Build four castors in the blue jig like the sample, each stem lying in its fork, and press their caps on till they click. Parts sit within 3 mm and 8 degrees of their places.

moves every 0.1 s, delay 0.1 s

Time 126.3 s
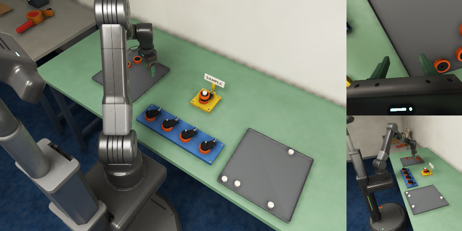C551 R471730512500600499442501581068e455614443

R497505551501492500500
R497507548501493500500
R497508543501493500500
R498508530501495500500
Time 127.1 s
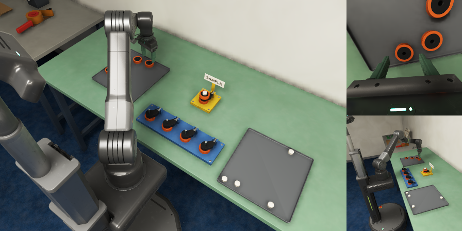C551 R469736541500600500429500571068e454634460

hold
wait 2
R500498498
hold
hold
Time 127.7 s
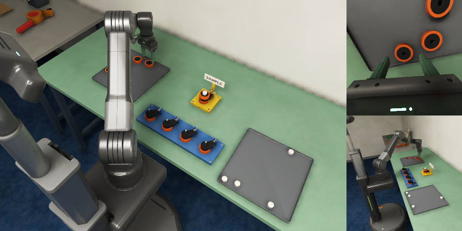C551 R469736541500600500430500571068e454634460

R501499498
hold
hold
R500505498
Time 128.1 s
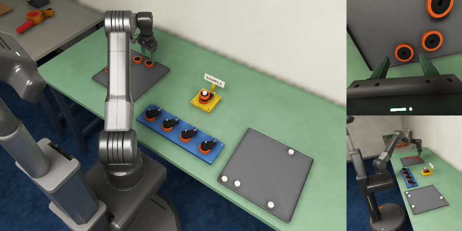C551 R469736541500600500430500571068e454634460

R500513498
R501518499
R501520499
R500515499
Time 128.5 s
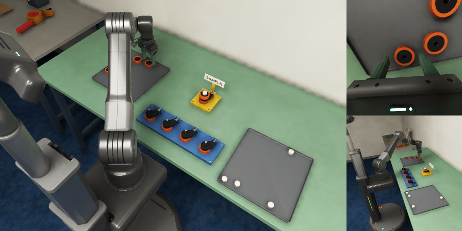C551 R469743541500600500430500571068e454637462

R500508499500500500468
R500503498
R500501498
hold
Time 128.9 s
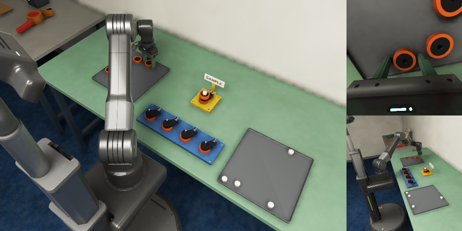C551 R469746541500600500430500571051e454639463

hold
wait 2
R501491499
R501482497
R501475486500499500500
